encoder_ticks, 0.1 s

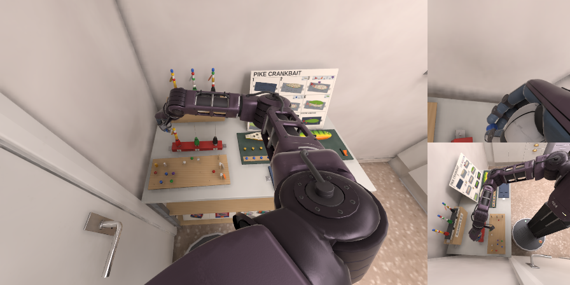R joints 63 43 -72 98 50 -60 36, 562 -120 185, 0 0 -100, 93 36 0, 5, tips 13 31 105, 20 48 106, 5 49 106, -8 35 52, -18 33 47. Torso joints 807. Base. Head -34 54. Camera 112 -44 669, 49 -33 -81, -56 -83 0
2765,2538,1231,3164,2617,1360,2457,5,13,31,105,20,48,106,5,49,106,-8,35,52,-18,33,47,807,0,0,2048,1662,2662

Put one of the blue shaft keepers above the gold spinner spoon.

2781,2553,1241,3118,2667,1378,2392,0,13,36,103,19,45,105,5,46,105,-8,34,52,-17,33,48,807,0,0,2048,1662,2662
